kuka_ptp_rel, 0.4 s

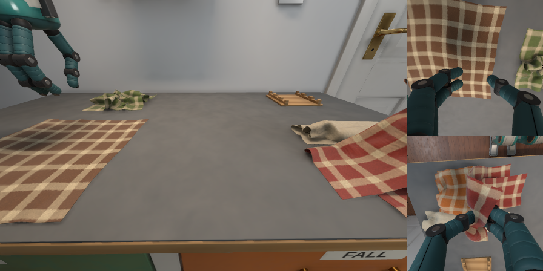R joints 96 105 -67 134 103 -83 -38, 364 -320 303, 1 0 -100, -1 100 0, 0, tips 0 -6 142, 12 8 145, -12 8 145. L joints 101 82 -72 109 -83 87 51, 485 279 283, 0 1 -100, 100 1 0, 40, tips 0 29 145, 12 -28 147, -12 -28 147. Torso joints 405. Base. Head 0 30. Camera 189 0 336, 87 0 -50, 0 -100 0

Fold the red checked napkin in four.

R: PTP_REL {A1 6.81, A2 -4.35, A3 6.02, A4 -2.05, A5 7.42, A6 -9.30, A7 5.11}
